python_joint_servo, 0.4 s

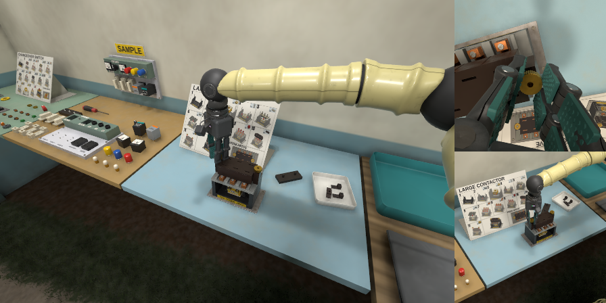R joints 111 8 80 96 -69 -82 -56, 639 209 162, 0 -1 -100, 64 76 -1, 21. Torso joints 568. Base. Camera 133 25 580, 76 23 -60, 29 -96 0
arm.servo_j([1.944, 0.143, 1.399, 1.669, -1.209, -1.434, -0.974])
arm.gripper.move(0.021)
torso.move(0.568)
base.move(0.000, 0.000, 0.000)

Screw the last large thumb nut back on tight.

arm.servo_j([2.031, 0.122, 1.300, 1.673, -1.132, -1.346, -0.157])
arm.gripper.move(0.017)
